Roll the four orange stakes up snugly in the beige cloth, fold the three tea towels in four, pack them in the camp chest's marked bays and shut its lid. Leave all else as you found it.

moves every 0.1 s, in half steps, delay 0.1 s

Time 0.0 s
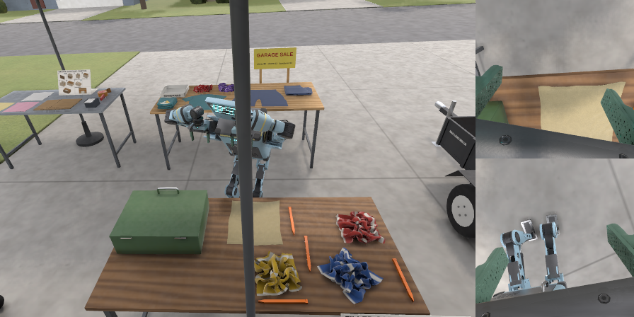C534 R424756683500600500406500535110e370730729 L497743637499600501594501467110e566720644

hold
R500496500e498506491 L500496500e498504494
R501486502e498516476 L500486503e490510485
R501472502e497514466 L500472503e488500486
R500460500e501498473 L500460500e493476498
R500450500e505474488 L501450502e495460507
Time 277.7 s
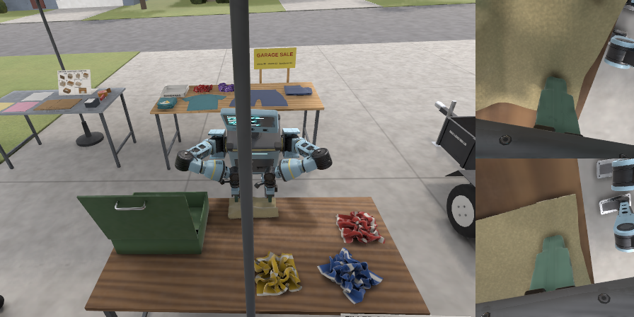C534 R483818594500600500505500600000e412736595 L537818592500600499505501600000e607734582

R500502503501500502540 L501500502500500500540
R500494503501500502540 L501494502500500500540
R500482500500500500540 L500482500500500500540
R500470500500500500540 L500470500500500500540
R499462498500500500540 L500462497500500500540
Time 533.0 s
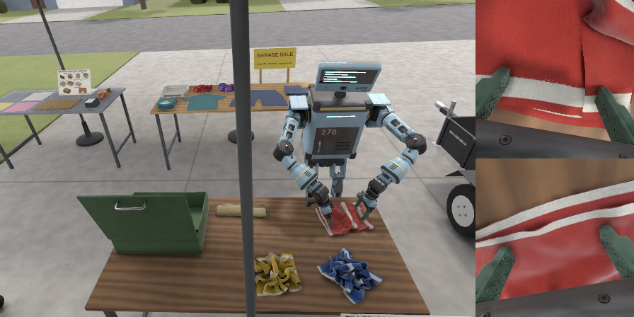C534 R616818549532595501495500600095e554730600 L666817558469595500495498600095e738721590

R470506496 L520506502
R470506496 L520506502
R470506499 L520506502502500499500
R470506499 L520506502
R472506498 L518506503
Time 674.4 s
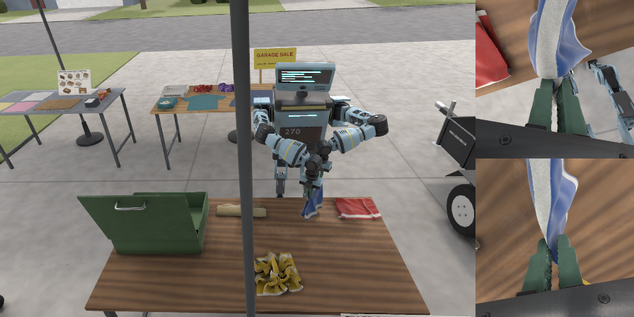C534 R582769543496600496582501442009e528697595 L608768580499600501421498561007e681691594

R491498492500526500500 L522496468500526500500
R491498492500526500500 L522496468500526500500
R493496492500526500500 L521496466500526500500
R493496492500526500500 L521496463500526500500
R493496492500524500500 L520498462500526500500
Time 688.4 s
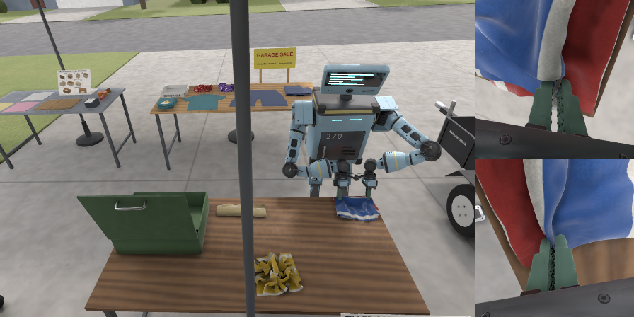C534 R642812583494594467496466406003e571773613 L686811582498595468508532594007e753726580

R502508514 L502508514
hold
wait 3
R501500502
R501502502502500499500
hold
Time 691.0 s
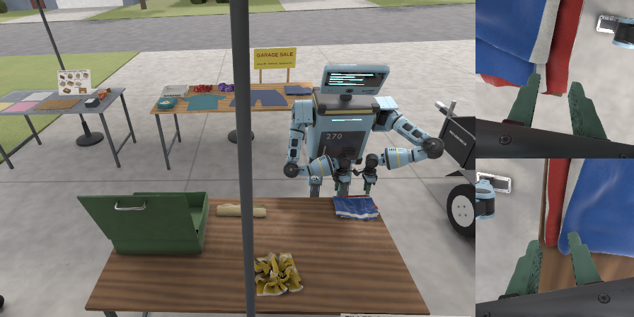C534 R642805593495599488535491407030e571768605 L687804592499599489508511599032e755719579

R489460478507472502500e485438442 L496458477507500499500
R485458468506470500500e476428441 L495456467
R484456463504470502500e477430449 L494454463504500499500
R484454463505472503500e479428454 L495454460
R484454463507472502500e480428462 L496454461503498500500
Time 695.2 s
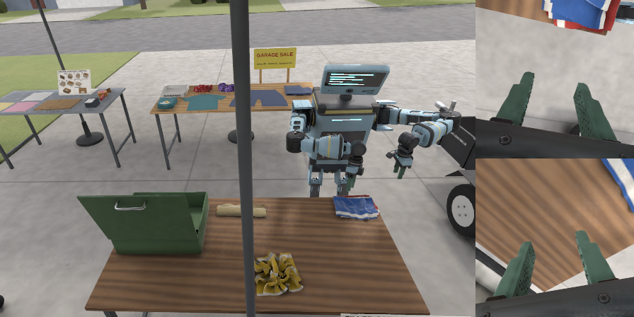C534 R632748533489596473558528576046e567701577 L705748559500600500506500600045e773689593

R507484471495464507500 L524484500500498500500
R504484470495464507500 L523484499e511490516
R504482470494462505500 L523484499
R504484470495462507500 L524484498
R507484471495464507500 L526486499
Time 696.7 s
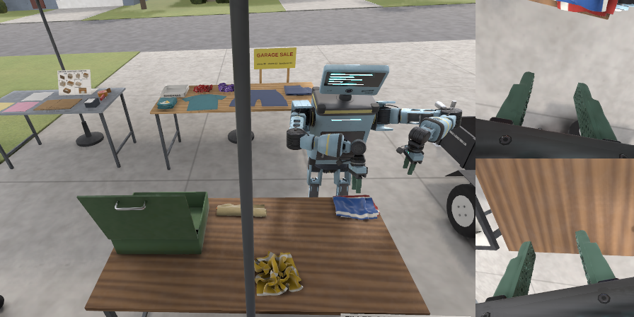C534 R631741520498593462504538593046e565697577 L713742559500600500505500600045e776688601

B500473500
B500469499
B500467499
B500466500
B500466500
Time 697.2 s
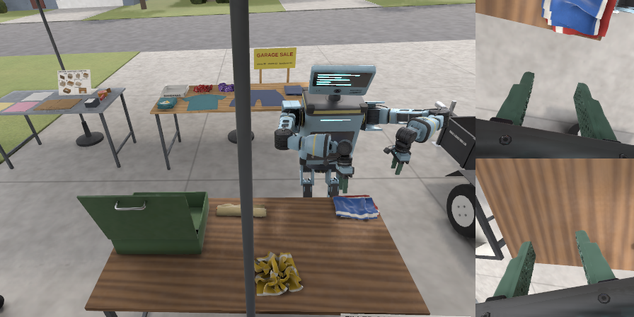C534 R614741520498593462504538593046e548697578 L696741559500600500505500600045e759688602

B500467500
B500470500
B500473500
B500478499
B500484499
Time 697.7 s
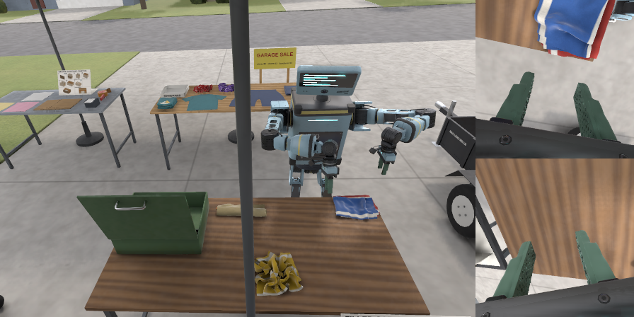C534 R599741521498593462505538593046e535697579 L681741560500600500505500600045e746688602

B500491500
hold
B501497500
B502492500
B504485500
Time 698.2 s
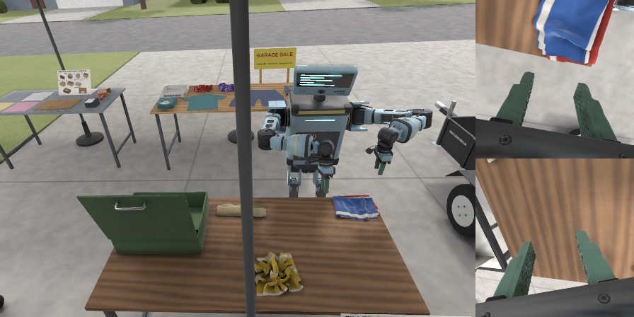C534 R595741521498593462504538592046e528697579 L677742560500600500505500600045e740688602

B506479500
B508475500
B509471500
B510468500
B510466500
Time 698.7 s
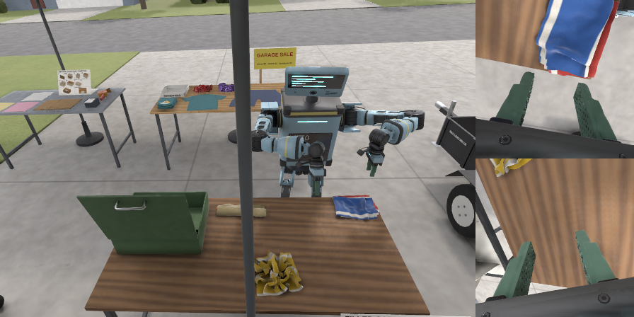C534 R582741518498593462505538592046e518697576 L664742557500600500505500600045e729688600

B511465501
B511464501
B511465500
B510466500
B510468500
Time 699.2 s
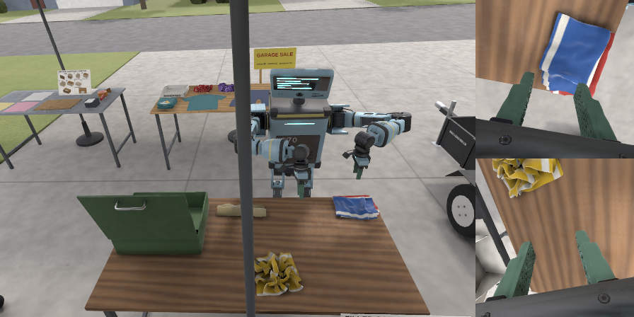C534 R560741513498593462504538593046e495697570 L642741552500600500505500600045e706688594

B509470500
B508474500
B506479500
B505484500
B504489500
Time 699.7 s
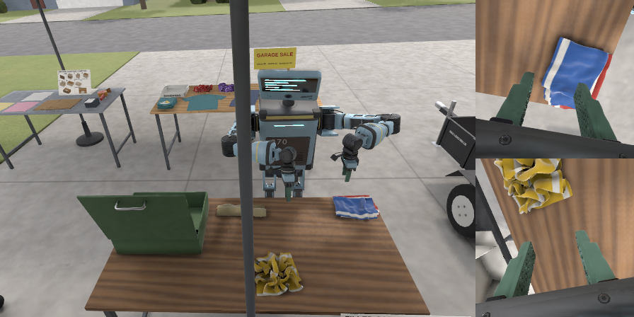C534 R547741509498593462505538593046e481697567 L629741548500600500505500600045e693688591

B502494500
hold
hold
hold
hold
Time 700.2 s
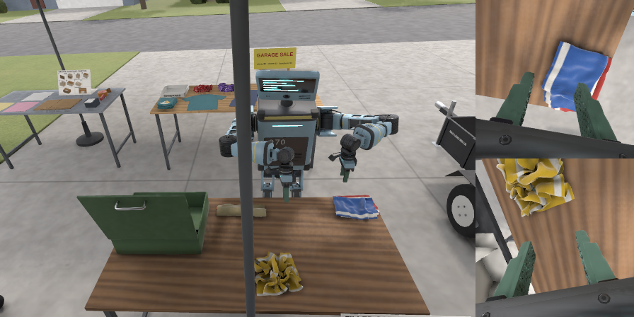C534 R546741509498593462504538592046e480697567 L628741548500600500505500600045e691688590

hold
R499504498 L499502498
R500520500503500500500e498520491 L500518500503500500500e502536487
R502542499e495546478 L500538500e508576475
R500560497504500499500e488566468 L500554500504500499500e510602468
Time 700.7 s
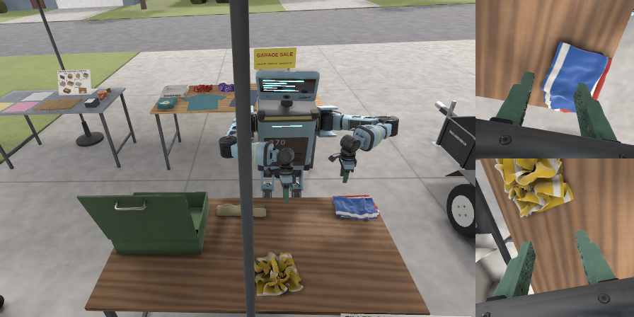C534 R546746509498593464504536593046e480702565 L628746548500600502505498600045e692696588

R499554498e487568469 L499554498503500500500e509604471
R498544501e489564475 L499548498e507596478
R501536502e493554480 L500538503e504580483
R501530502498500501500e496548483 L500534503497500500500e504568486
R500530500e496548483 L500534500e501566486
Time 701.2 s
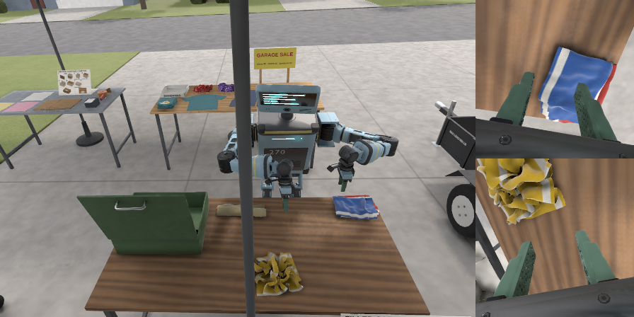C534 R546758509499593464505536593046e477716559 L628758548500600503505497600045e693716583

R499532498e495550485 L500534500e500570484
R500528500497500500500e497546487 L498530501e498570486
R500522500e497540490 L498528501498500501500e495566485
R500516503e498536489 L500520500497500500500e494564484
R498504501498500501500e501524492 L500506500e493548485
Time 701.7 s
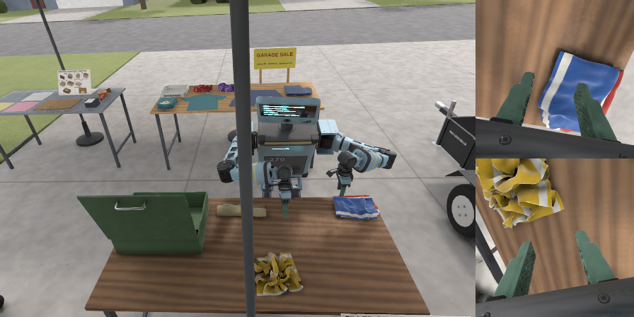C534 R546766509498593463505537593046e476731555 L628767548500600501505499600045e693738578

Le495520491
hold
L500504500500500500500
hold
R502506499 L500502500
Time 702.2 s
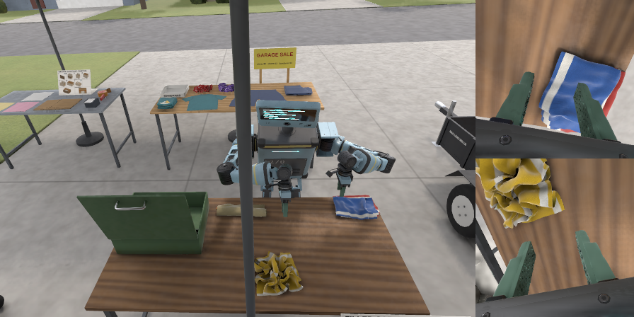C534 R546766509498593462504538592046e476731554 L628766548500600500505500600045e692741577

R507516489
R510530475
R517548462
R524562451
R524568445
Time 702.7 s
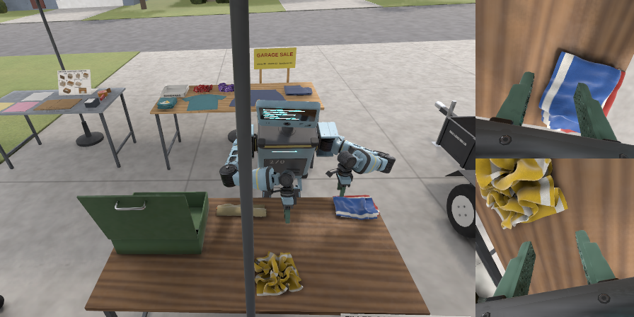C534 R548773503498593463504537593046e479734553 L628766548500600500505500600045e692741577

R523568446502500499500
R515570450
R508574454
R499576459
R494578463
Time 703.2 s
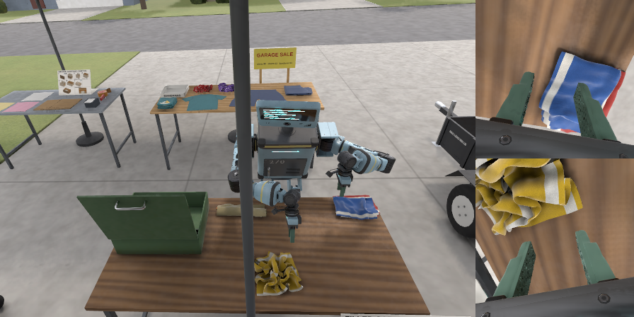C534 R552795488498593464504537593046e490745552 L628766548500600500505500600045e692741577

R492564470
R496544480
R498524489
hold
R500500500
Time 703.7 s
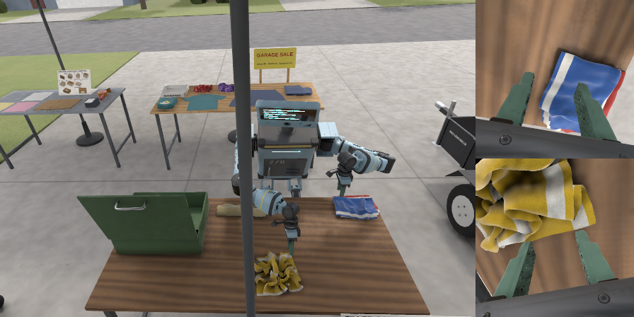C534 R551805483498593463504537593046e493750552 L628766548500600500505500600045e692741577

hold
R498502501
R497516500
R494532500
R492540499497500500500
R492536499
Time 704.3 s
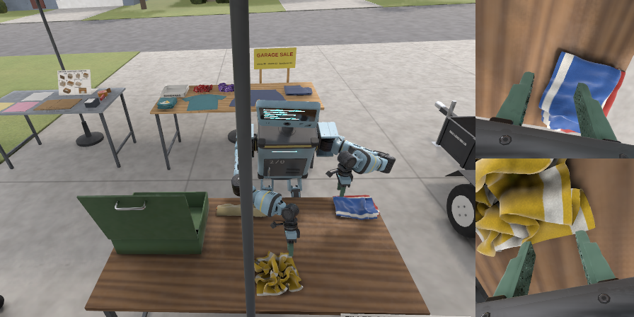C534 R550810483498593463504537593046e492752553 L628766548500600500505500600045e692741577

R494522500
hold
hold
R500500500
R500502500
R500504500
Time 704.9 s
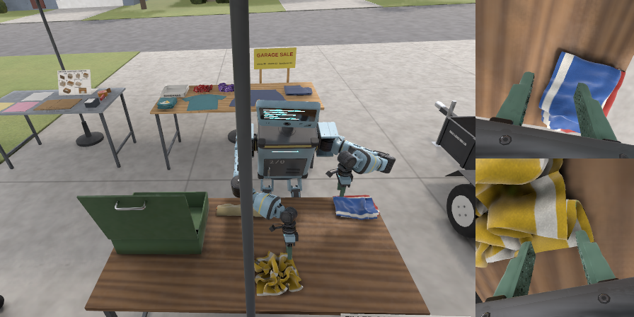C534 R549814483498592462504538592046e492754554 L628766548500600500505500600045e692741577

R500506500
R500508500
R500510500
R500508500
R500508500
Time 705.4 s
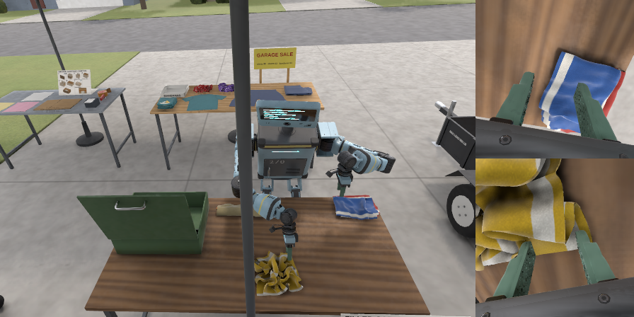C534 R549815483498592462504538592046e492755554 L628766548500600500505500600045e692741577

R500500500
hold
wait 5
R500502500
R500504500
R500506500
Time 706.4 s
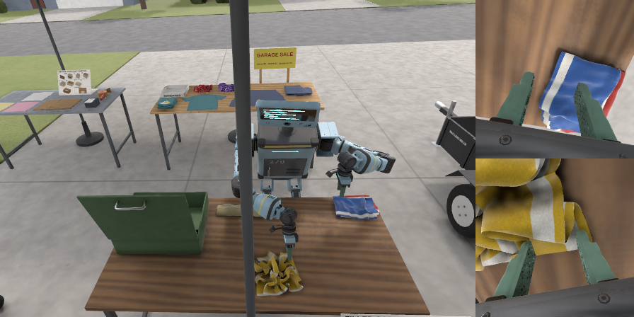C534 R549815483498592462504538592046e492755554 L628766548500600500505500600045e692741577

R501506502
R502506511501498502500
R504506526503494500500
R505506540503490500500
R505506551503488500500
R507506557503486500500
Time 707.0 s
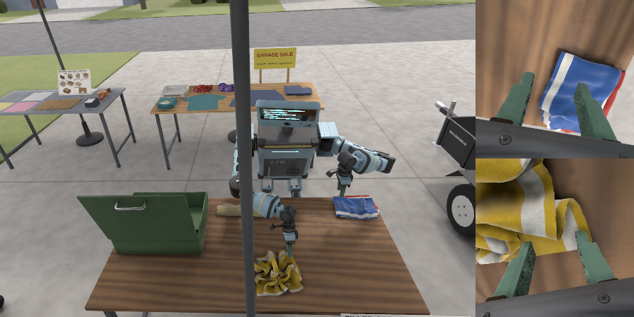C534 R550816489500593463499537593046e490755554 L628766548500600500505500600045e692741577

R505506559506486500500
R507506560506486500500
R507506557503486500500
R507506557503486500500
R505506559506486500500
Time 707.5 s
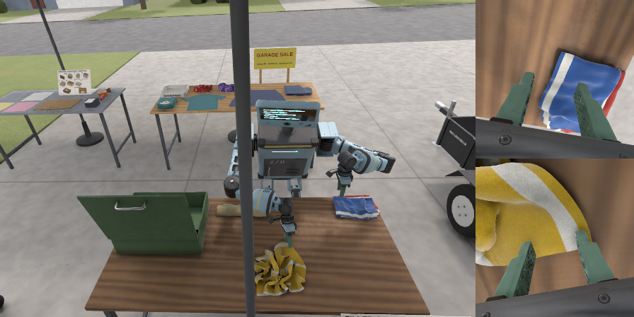C534 R552816505505594466486534593046e480756556 L628766548500600500505500600045e692741577

R507506560506486500500
R505504559504486502500
R504504560504486502500
R504506560503488500500
R503504558503490500500
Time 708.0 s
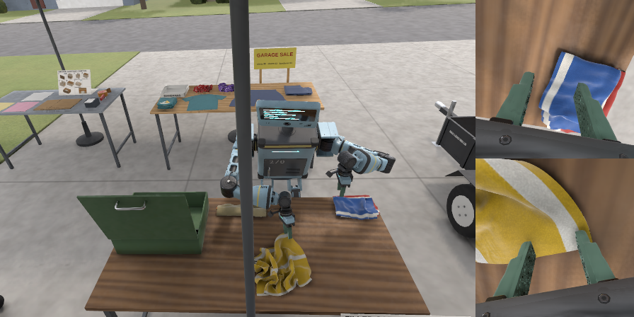C534 R554816521508595470475531591046e476757558 L628766548500600500505500600045e692741577

R503506558504490502500
R503506558504490502500
R500504558504490502500
R498504559504490502500
R500504558503490500500
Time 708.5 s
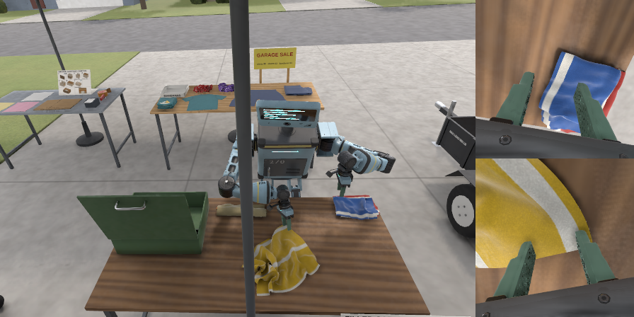C534 R554816536510596473466528590046e473759559 L628766548500600500505500600045e692741577

R500504558503490500500
R500504558504492502500
R500504558504492502500
R501504557503490500500
R500504558503490500500
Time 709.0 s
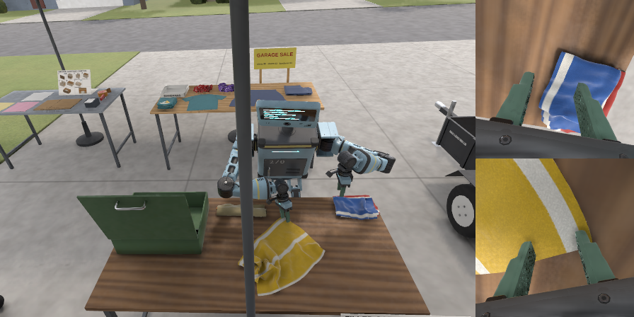C534 R555816551511596476458526587046e472761560 L628766548500600500505500600045e692741577

R500504558504490502500
R501504547
R500504534501494502500
R500504518
hold
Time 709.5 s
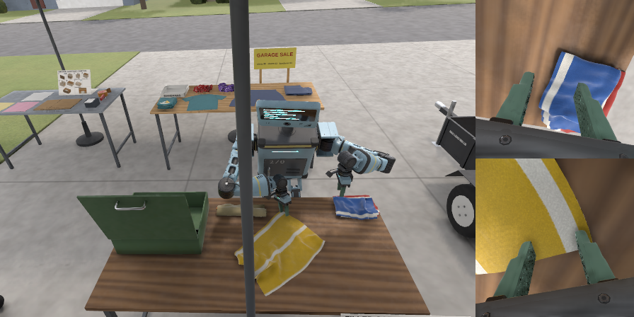C534 R555817561512597479453525585046e473762561 L628766548500600500505500600045e692741577

hold
hold
hold
hold
L490502495500508500534
L480502488500516500500e487494482
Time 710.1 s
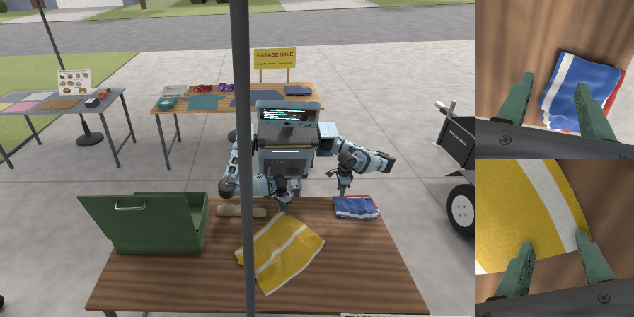C534 R555817561512597479452524585046e473762561 L628766548500600500505500600045e692741577

L466504482500526500500e478486471
L458506475500532500500e474484467
L455506475500534500500e466482463
L455506475500536500500e469480466
L454506474500536500500e466480466
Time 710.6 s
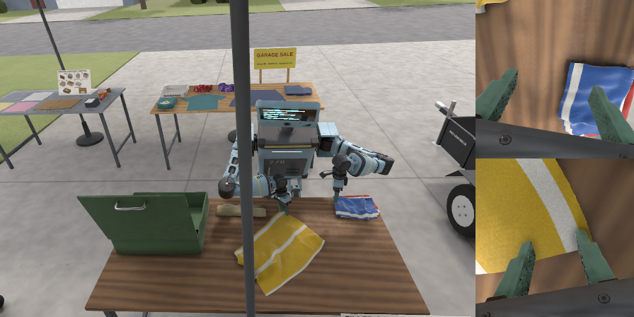C534 R555817561512597479452524585046e473762561 L619768543500600500529499596079e686738569

L454506474500534500500e468478469
L454506474498534501500e468476472
L455506475498536501500e467478473
L455506475500536500500e464478473
L454506474500536500500e461484473
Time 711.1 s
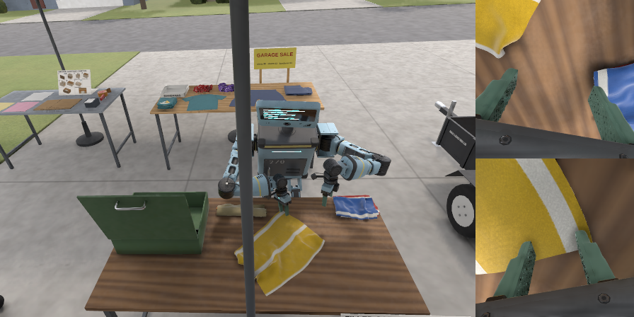C534 R555817562512597479452524585046e473762561 L606769536500600500559500581079e676732561

L454506474500534500500
L455506475500534500500
L455508475500536500500
L455506475500536500500
L454506474500534500500
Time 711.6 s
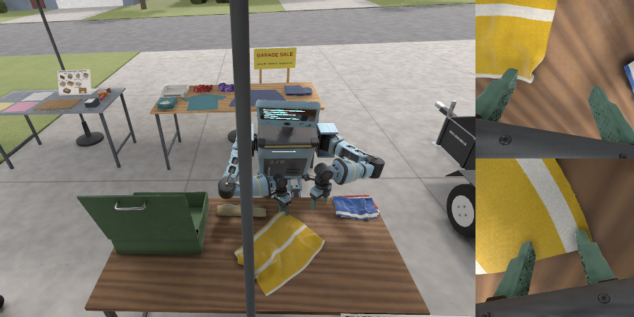C534 R555817561512597479452524585046e473762561 L592771529500600500584499554079e662730552

L454506474498534501500
L455508475498536501500
L455506475500536500500
L455506475500534500500
L455506475500534500500
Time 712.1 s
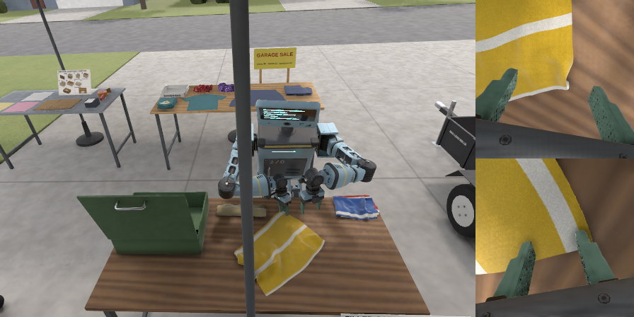C534 R555817561512597479452524585046e473762561 L581773522500600500597500526079e652731548

L465506480500528500500
L474504485500520500500
L488502492498510501500
L496500498
hold
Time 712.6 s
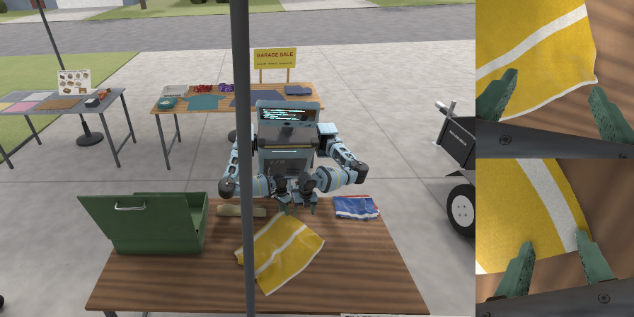C534 R555817561512597479452524585046e473762561 L573774518500600500600500504079e643731546

hold
R500494500 L510512494500492500466
R500484500 L521526487500484500500
R500472500 L534544481502474499500
R500464500500502500500 L541552478500468500500
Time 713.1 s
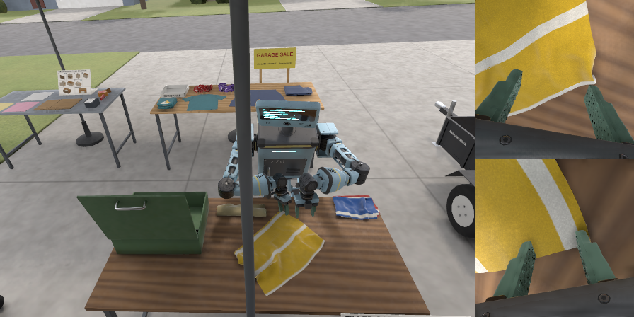C534 R555814562512597479453524585046e473761560 L576777516500600500599500512056e646734546

R499466498502508499500 L539550477500470500500
R497476500504516499500 L530538482500476500500
R493488498506526500500 L520526486500484500500
R490494498507532499500 L514518488500488500500
R492496497507536499500 L511516491499488498500
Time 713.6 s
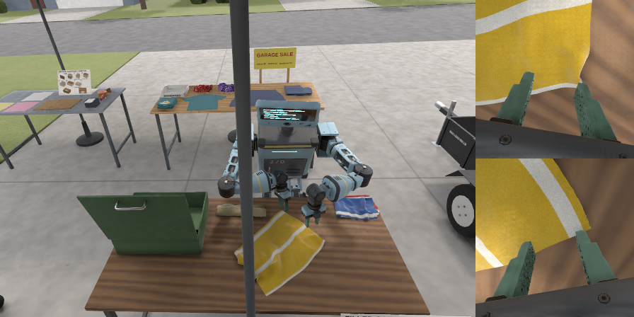C534 R554808561510597480463522590046e473759559 L584788511500600501594500533045e650738548

R492498499507536499500 L508516491499488498500
R493496498507534499500 L509514489500488500500
R490496498507534499500 L509514489500488500500
R492496499507536499500 L511516491500490500500
R492496499507536499500 L511516491500490500500
